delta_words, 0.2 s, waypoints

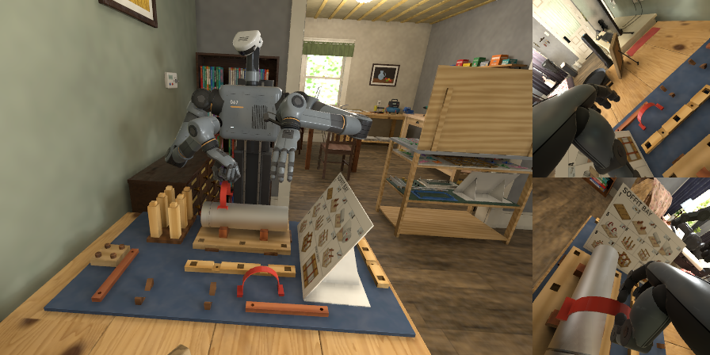R -136 367 926, -5 100 -5, 96 3 -29, 7, tips 17 28 108, 25 60 109, 6 44 66, -13 42 58. L 58 265 791, 1 100 1, 17 -1 98, 96, tips 16 23 117, 30 -116 117, 6 -117 119, -19 -117 115. Base. Camera 1322, 2 34 94, 100 -5 0

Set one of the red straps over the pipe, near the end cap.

R right 2 down 26 away 3 tipaway 1 close 7t501505498i500496498m500500500r500500500 L near 1t500501500i500499499r500500500 B500500500
